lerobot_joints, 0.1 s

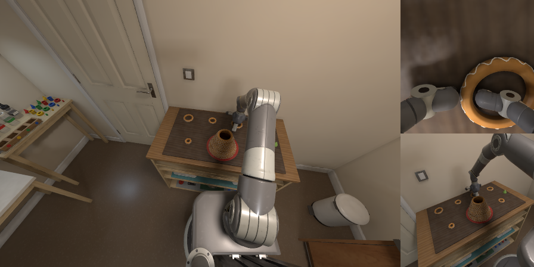R joints 14 63 4 70 -19 51 3, 736 -138 17, 5 -2 -100, 91 -42 5, 18, tips 0 -22 158, 30 125 157, 0 19 160, -30 122 159. Torso joints 861. Base. Camera 15 156 872, 61 0 -79, 0 -100 0
{"j1.pos": 13.5, "j2.pos": 63.2, "j3.pos": 3.7, "j4.pos": 70.4, "j5.pos": -18.8, "j6.pos": 50.7, "j7.pos": 3.3, "grip.pos": 12, "thumb_x.pos": 0.0, "thumb_y.pos": -21.6, "thumb_z.pos": 157.6, "index_x.pos": 30.3, "index_y.pos": 124.5, "index_z.pos": 157.0, "middle_x.pos": 0.0, "middle_y.pos": 19.4, "middle_z.pos": 159.8, "ring_x.pos": -30.3, "ring_y.pos": 122.1, "ring_z.pos": 159.3, "t1.pos": 860.7, "forward.pos": 0.0, "left.pos": 0.0, "turn_left.pos": 0.0}

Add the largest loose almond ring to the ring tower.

{"j1.pos": 13.5, "j2.pos": 63.4, "j3.pos": 3.6, "j4.pos": 70.3, "j5.pos": -18.8, "j6.pos": 50.6, "j7.pos": 3.3, "grip.pos": 6, "thumb_x.pos": 0.0, "thumb_y.pos": -16.6, "thumb_z.pos": 157.6, "index_x.pos": 30.3, "index_y.pos": 124.6, "index_z.pos": 157.0, "middle_x.pos": 0.0, "middle_y.pos": 14.4, "middle_z.pos": 159.8, "ring_x.pos": -30.3, "ring_y.pos": 125.3, "ring_z.pos": 156.2, "t1.pos": 860.7, "forward.pos": 0.1, "left.pos": 0.0, "turn_left.pos": 0.0}
